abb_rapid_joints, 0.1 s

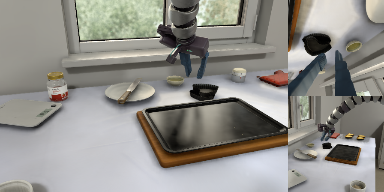R joints -12 25 -6 14 -45 10 87, 820 148 101, 58 -18 -80, 41 91 10, 32. Torso joints 241. Camera -72 229 370, 91 11 -39, 12 -99 -1
MoveAbsJ [-11.7,24.6,-6.1,13.8,-45.5,9.6,87.0], vmax, fine, tool0;
g_MoveTo 31.8;
Set_torso [240.9];

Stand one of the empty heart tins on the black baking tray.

MoveAbsJ [-11.4,24.8,-6.3,13.6,-46.0,9.9,87.6], vmax, fine, tool0;
